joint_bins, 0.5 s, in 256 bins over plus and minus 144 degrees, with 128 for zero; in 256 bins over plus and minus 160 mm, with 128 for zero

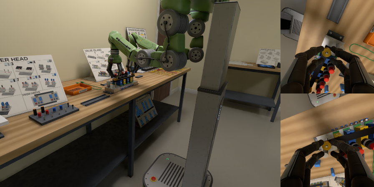R joints -13 -8 88 32 122 145 61, 516 -100 120, 0 0 -100, 28 96 0, 16, tips 18 -16 147, 18 16 147, -18 17 147, -18 -16 147. L joints -11 -8 83 40 117 152 -31, 517 116 120, 0 0 -100, 93 37 0, 16, tips 18 16 147, 18 -16 147, -18 -16 147, -18 16 147. Torso joints 719. Base. Camera -240 965 397, 50 -80 -34, -84 -55 4

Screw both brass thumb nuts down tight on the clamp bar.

128 128 128 128 128 128 74 33 128 128 128 128 128 128 128 128 128 128 128 128 128 128 128 128 128 128 182 33 128 128 128 128 128 128 128 128 128 128 128 128 128 128 128 128
